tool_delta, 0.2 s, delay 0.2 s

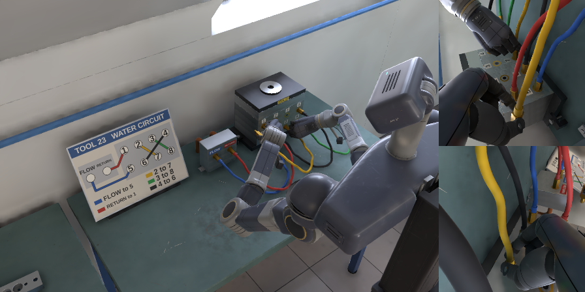R 305 1169 1405, -41 58 70, -81 11 -57, 0, tips 15 37 124, 17 56 125, 6 45 62, -10 43 56, -22 42 51. L 163 1072 1262, -53 58 62, -81 -12 -58, 4, tips 17 -33 124, 17 -59 126, 7 -45 62, -10 -43 55, -22 -42 51. Base. Camera 1220, 0 67 75, 100 0 0

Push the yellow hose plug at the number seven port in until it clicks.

R501500497500500500500t500503499i500496498m500500501r500500500l500500500 L500500500500500500496t501485495i501515494m500500500r500500500l501500500 B500500500
